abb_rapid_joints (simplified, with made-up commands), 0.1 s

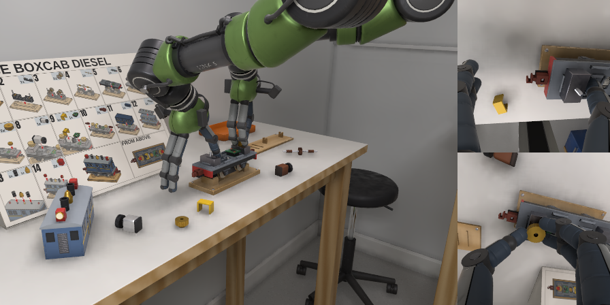R joints -27 21 61 -37 -89 -78, 552 -51 88, -1 4 -100, -31 95 4, 15, tips 0 -16 145, 12 15 146, -12 17 146. L joints -2 19 57 49 -79 79, 557 106 56, 1 -14 -99, -3 -99 14, 126, tips 0 75 146, 12 -74 147, -12 -74 146. Torso joints 843. Base. Camera 26 689 351, 58 -76 -31, -79 -61 2
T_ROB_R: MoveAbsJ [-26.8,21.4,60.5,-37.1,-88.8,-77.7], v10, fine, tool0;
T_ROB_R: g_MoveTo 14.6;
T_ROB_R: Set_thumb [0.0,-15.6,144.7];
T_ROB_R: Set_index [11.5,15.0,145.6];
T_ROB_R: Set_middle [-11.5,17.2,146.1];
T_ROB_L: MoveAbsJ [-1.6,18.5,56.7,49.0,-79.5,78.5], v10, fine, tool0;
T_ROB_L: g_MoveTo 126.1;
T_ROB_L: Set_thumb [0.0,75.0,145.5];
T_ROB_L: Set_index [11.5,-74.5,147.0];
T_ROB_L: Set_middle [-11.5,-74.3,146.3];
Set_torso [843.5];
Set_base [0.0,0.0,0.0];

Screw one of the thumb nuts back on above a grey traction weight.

T_ROB_R: MoveAbsJ [-25.4,27.2,51.6,-29.8,-101.2,-53.8], v400, fine, tool0;
T_ROB_R: g_MoveTo 0.4;
T_ROB_R: Set_thumb [0.0,-6.4,140.6];
T_ROB_R: Set_index [11.5,9.7,143.7];
T_ROB_R: Set_middle [-11.5,9.3,143.1];
T_ROB_L: MoveAbsJ [-2.3,18.6,56.0,47.1,-78.3,79.2], v80, fine, tool0;
T_ROB_L: g_MoveTo 117.2;
T_ROB_L: Set_thumb [0.0,61.6,149.5];
T_ROB_L: Set_index [11.5,-74.4,147.0];
T_ROB_L: Set_middle [-11.5,-74.2,146.4];
Set_base [-0.1,0.0,0.0];
